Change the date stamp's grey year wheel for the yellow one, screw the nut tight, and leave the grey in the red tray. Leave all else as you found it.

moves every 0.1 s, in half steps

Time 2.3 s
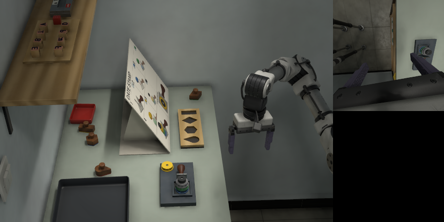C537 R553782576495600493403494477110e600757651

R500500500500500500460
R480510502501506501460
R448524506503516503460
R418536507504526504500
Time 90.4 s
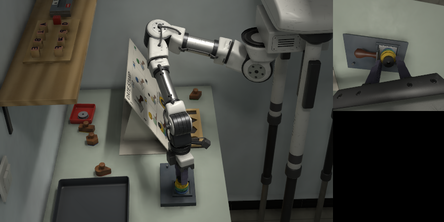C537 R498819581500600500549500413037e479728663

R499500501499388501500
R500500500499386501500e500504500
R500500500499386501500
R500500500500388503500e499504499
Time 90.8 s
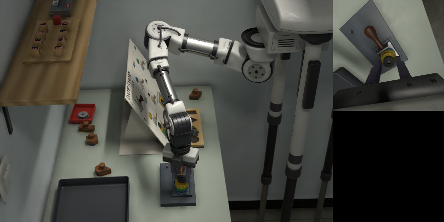C537 R498819581500600500598500478037e479729664

R500500500500388500500
R500500500500388500500e499504501
R500500500499388501500
R500500500499386501500e500502500
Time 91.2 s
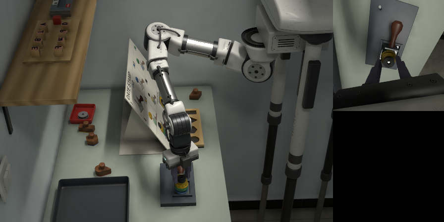C537 R498819581500600500582500558037e479731664

R500500500499386501500
R500500500499388501500e500502500
R500500500499388501500
R500500500499388501500e500502497
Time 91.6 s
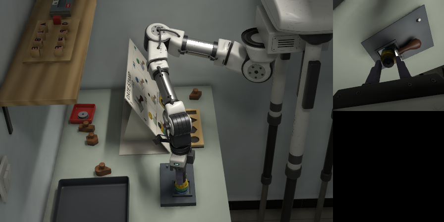C537 R498819581500600500512500599037e479732664

R500500500499388501500
R500500500499386501500e500502500
R500500500499386501500
R500500500499388501500e500502500
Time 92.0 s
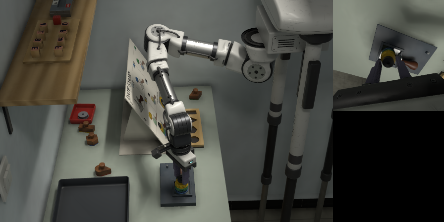C537 R498819581500600500434500575037e479733665

R500500500499388501500
R500500500499394501500e500500500
R500500500499434501500
R500500500500476500500
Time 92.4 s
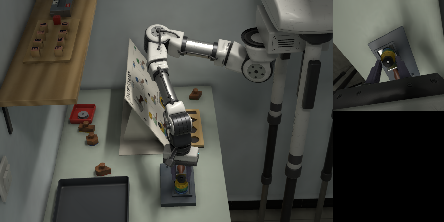C537 R498819581500600500402500518037e479733665

hold
R500500500500500500479
hold
hold
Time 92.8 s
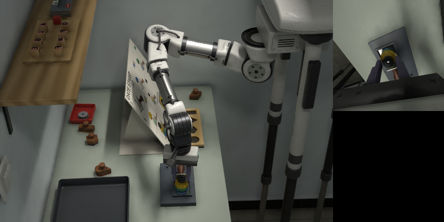C537 R498819581500600500401500513028e479733665

hold
hold
hold
R500500500500548500500
R500500500501594499500e500496497
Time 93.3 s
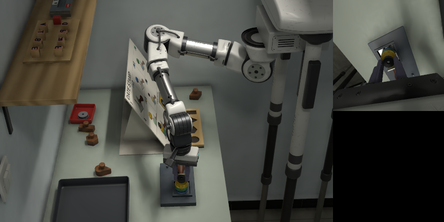C537 R498819581500600500404500526027e479733665

R500500500501610499500
R500500500501612499500e501492496
R500500500501614499500
R500500500501612499500e500496500
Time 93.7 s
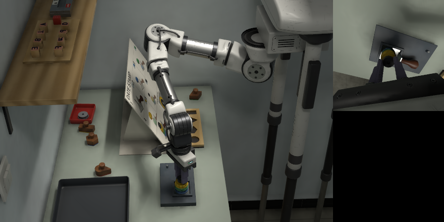C537 R498819581500600500454500589027e479732664

R500500500501612499500
R500500500501614499500e500496500
R500500500501614499500
R500500500501612499500e501492496
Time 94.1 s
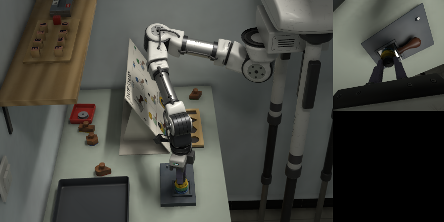C537 R498819581500600500536500593027e479732664

R500500500501612499500
R500500500500612500500e501494499
R500500500500614500500e501492499
R500500500500614497500
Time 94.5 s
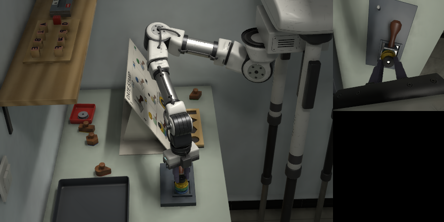C537 R498819581500600500593500536027e479730664

R500500500500612497500e501494499
R500502500501612499500
R500502500501612499500e501492496
R500500500500614497500
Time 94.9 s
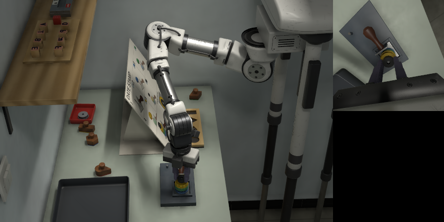C537 R498819581500600500590500456027e479729663

R500500500500614497500e501494501
R500500500501612499500
R500502500501612499500e501490496
R500500500500614500500
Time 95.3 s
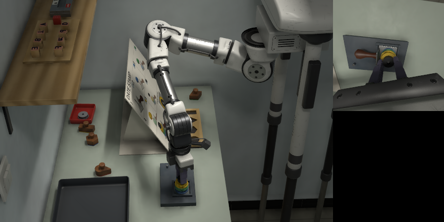C537 R498819581500600500527500404027e480727663

R500500500500614500500e503490497
R499500499501612499500
R499500499501612499500e501490496
R500500500500606500510
